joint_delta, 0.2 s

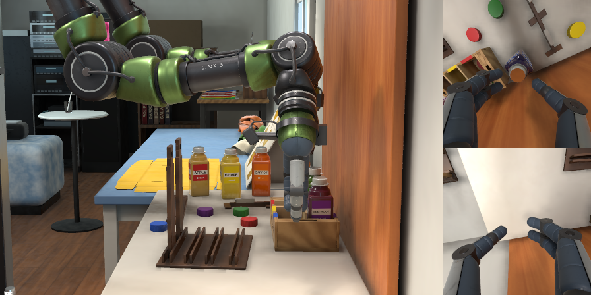R joints 13 19 80 -36 -92 -103, 568 -391 161, 1 7 -100, 7 100 7, 32, tips 0 -25 145, 12 24 147, -12 24 146. L joints -9 23 75 -32 -82 -115, 634 182 165, -4 -6 -100, 55 83 -7, 45, tips 0 32 145, 12 -31 147, -12 -30 147. Torso joints 771. Base. Camera 475 -1487 425, -2 99 -15, 100 2 0

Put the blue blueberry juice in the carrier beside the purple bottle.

R500500500500500500499t500500500i500500500m500500500 L500502461497533517501t500500500i500499500m500500500 B500500500
